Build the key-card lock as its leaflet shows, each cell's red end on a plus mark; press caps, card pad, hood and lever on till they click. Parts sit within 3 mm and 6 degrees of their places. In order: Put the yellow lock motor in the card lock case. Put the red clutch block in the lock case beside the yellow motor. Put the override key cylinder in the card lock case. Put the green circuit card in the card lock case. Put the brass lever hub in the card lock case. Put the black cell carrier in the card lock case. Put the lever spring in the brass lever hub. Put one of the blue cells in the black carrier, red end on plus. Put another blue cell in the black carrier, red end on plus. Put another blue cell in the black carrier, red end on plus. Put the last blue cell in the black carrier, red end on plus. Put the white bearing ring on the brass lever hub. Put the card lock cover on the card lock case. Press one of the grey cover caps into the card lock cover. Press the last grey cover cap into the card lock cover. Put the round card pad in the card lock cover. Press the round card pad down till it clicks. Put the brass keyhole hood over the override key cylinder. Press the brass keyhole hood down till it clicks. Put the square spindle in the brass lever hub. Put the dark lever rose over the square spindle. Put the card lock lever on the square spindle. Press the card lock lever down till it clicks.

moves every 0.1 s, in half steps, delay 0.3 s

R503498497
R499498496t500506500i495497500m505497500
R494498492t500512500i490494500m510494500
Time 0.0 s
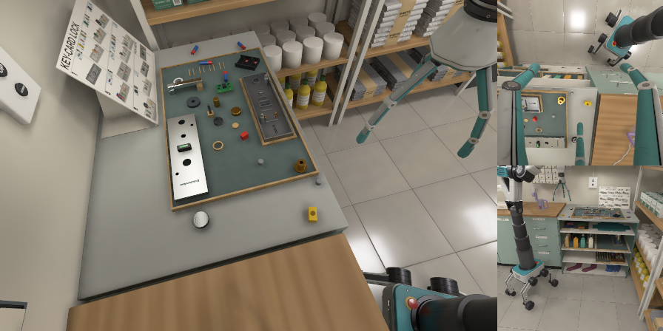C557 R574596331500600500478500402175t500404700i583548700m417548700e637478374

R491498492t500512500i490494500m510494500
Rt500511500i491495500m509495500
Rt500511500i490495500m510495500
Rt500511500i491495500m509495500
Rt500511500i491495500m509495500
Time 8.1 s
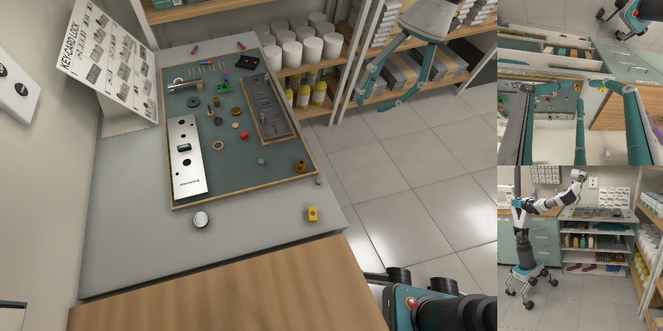C557 R565607359466592478495475403042t500473700i524514700m476514700e672571390

R423554461502462527500
R418548444503460525500e422584519
R419542429506458523500e412568512
R424534414509454520500e401554506
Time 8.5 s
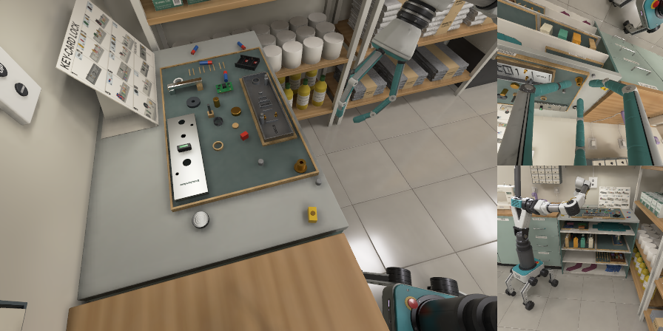C557 R554617359457585468516473405042t500473700i524514700m476514700e666591396

R437530404511452514500e402536502
R451526399513450510500e400522497
R465522396514450506500e397508491
R475516397516450501500e399496488
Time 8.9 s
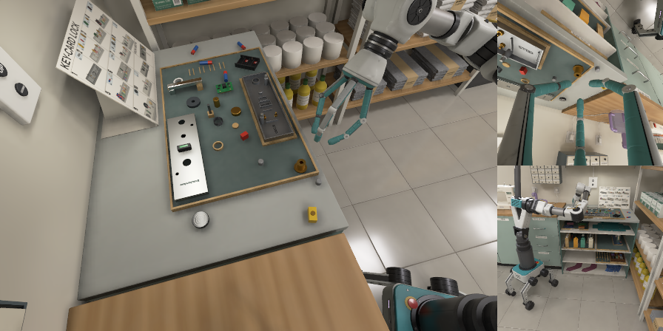C557 R541625349455580460541478411042t500473700i524514700m476514700e649605399

R485514401520450497500e398482484
R494510410524452496500e402470480
R499508418527452496500e411460477
R502504429528456497500e419454474
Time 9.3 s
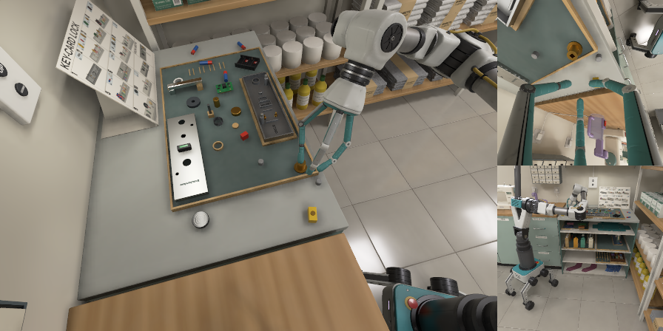C557 R533630329466582453570488430042t500473700i524514700m476514700e630608398

R505504441530458496500e423448470
R507502450530462496500e430446468
R508500460530464496500e437444467
R508498469530468496500e449438466
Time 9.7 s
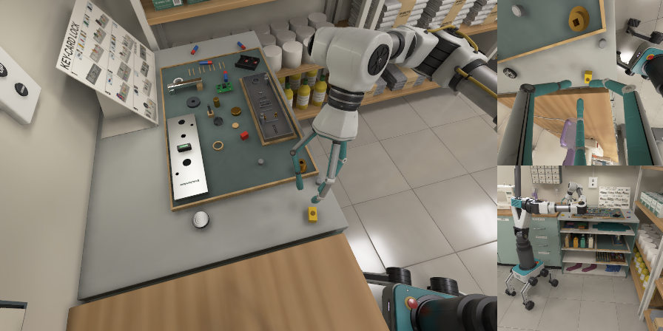C557 R533633314482589459588496452042t500473700i524514700m476514700e612601393

R508496477530472496500e454442466
R508494483528476497500e464440468
R507494490527478496500e470448471
R506494494524482496500e474454472
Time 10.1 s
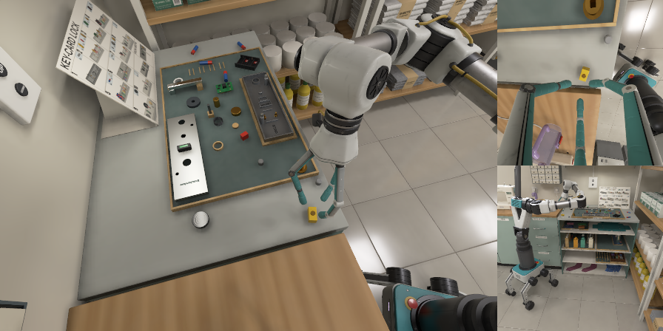C557 R534634308493596473596500473042t500473700i524514700m476514700e600590387

R506492497521486498500e481460476
R504494499518488498500e486468480
R503492500516490498500
R504494499510494499500e494480489
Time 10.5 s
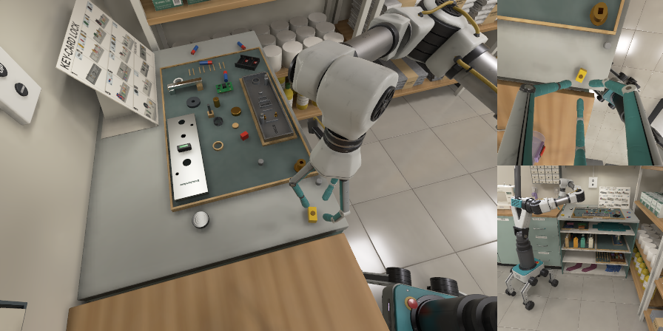C557 R536634307498599489599500487042t500473700i524514700m476514700e594579381

R504494499507496499500
hold
R501498499
hold
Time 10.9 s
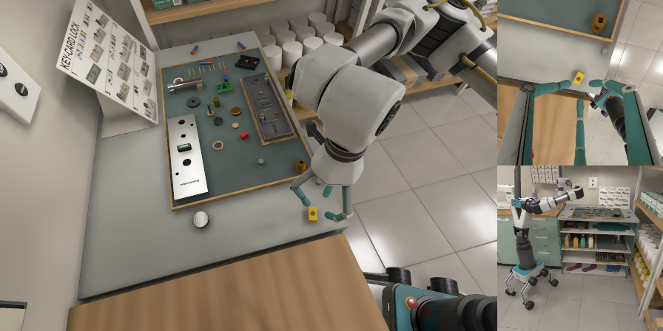C557 R536633308500600498600500494042t500473700i524514700m476514700e591574377

hold
hold
R501510496
R500524497
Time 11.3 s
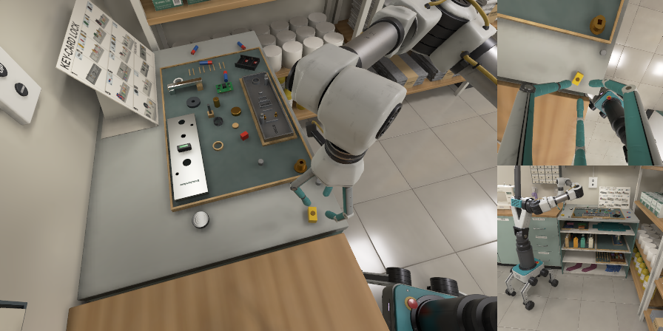C557 R536633308500600500600500495042t500473700i524514700m476514700e591573377

R500544497
R499556499
R499560499
R500556500
R501544499
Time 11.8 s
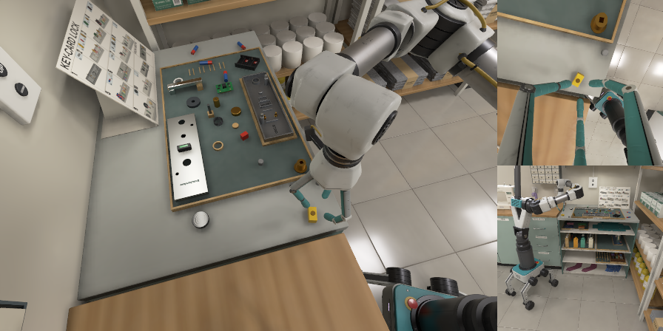C557 R536637308500600500600500495042t500473700i524514700m476514700e590575377

R503530497
R500514497
hold
hold
